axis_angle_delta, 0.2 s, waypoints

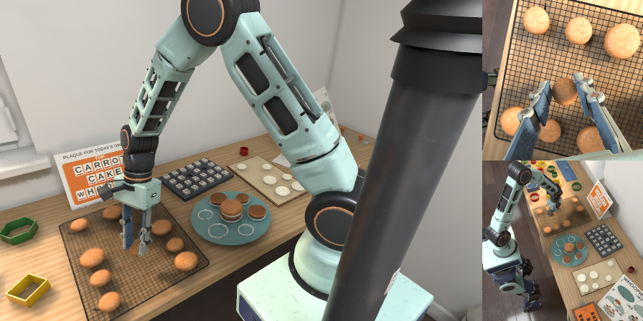R 416 255 86, -11 22 -97, 87 49 2, 38. Base. Camera -157 360 647, 69 -53 -50, -59 -80 3

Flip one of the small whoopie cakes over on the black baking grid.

position: -0.2 0.3 -0.2; rotation: -0.89 -0.46 0.00 13.6; gripper: 3.5
base: 0.0 0.0 0.0
